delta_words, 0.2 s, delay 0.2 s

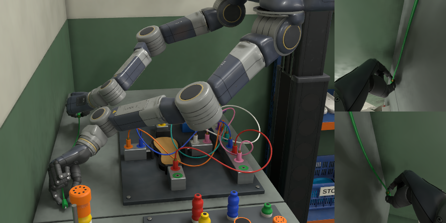R -324 553 1320, -17 64 75, -99 -10 -14, 2, tips 12 34 125, 16 58 126, 7 45 63, -10 43 56, -22 41 51. L -259 576 832, 14 64 -76, 96 10 26, 1, tips 15 -36 123, 16 -59 124, 7 -44 63, -10 -41 57, -22 -41 51. Base. Camera 593, 0 38 93, 100 0 0

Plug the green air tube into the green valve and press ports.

R right 0 close 2t503512497i501490497m500500500r500500500l500500501 L left 1 up 29 away 4 close 1t501496499i501504499m500499500r499499499l500500500 B500500500
